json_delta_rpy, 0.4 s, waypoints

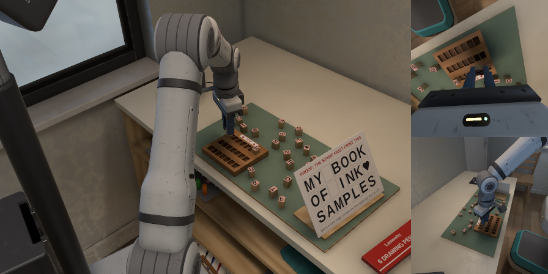R 456 409 81, 0 0 -100, 19 98 0, 18. Camera -80 -481 876, 36 70 -62, 86 -51 -8

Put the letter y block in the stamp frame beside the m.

{"arm": {"position": {"x": 18.5, "y": -38.3, "z": -0.8}, "rotation": {"roll": 0.0, "pitch": 0.1, "yaw": -41.5}, "grip": 0.00}}
